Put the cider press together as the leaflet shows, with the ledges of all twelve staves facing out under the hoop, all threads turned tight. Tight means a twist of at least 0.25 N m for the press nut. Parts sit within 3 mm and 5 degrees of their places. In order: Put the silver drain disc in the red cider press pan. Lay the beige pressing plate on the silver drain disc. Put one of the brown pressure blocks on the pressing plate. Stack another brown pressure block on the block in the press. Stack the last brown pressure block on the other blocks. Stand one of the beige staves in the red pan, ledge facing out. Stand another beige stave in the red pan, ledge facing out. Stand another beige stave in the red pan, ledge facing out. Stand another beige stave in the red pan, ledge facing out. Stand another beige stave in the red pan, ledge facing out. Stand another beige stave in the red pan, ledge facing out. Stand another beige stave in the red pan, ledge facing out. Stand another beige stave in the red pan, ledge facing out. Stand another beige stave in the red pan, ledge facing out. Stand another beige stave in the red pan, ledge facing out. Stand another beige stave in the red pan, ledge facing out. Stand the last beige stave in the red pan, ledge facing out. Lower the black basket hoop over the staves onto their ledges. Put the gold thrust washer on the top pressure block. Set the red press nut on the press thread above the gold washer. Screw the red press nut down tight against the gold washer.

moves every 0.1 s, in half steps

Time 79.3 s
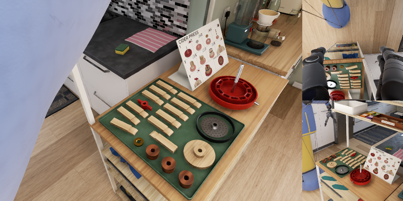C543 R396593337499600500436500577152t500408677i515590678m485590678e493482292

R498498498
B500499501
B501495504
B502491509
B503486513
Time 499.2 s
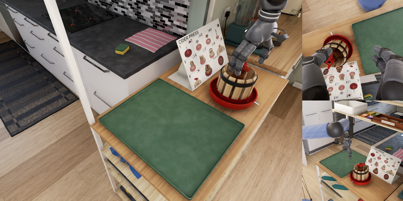C543 R594605412500600501411500455120t500428677i515570678m485570678e697489398

hold
hold
hold
hold
R498496494
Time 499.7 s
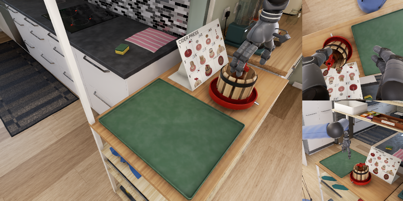C543 R595605411500600500411500455120t500428677i515570678m485570678e697489397

R498496494
R496496494
hold
hold
hold
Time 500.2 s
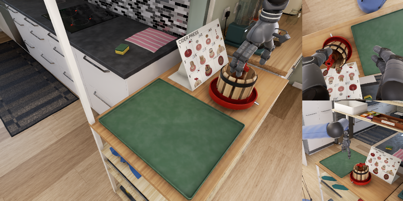C543 R594604410500600500411500455120t500428677i515570678m485570678e697488398

hold
hold
hold
hold
hold
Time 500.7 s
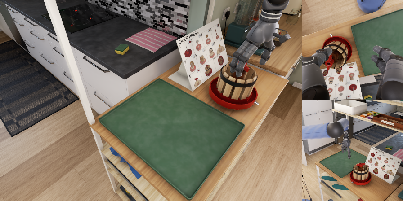C543 R594604410500600500411500455120t500428677i515570678m485570678e697489398

done
